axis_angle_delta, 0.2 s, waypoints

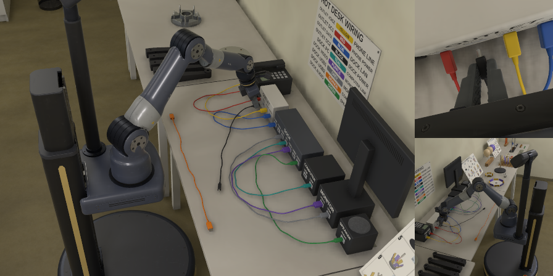R 625 259 39, 33 0 -94, 0 -100 0, 11. Base. Camera -38 -1305 1280, 21 73 -65, 96 -26 2

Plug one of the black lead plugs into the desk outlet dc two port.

position: 0.0 0.0 0.0; gripper: 0.0
base: 0.0 0.0 0.0
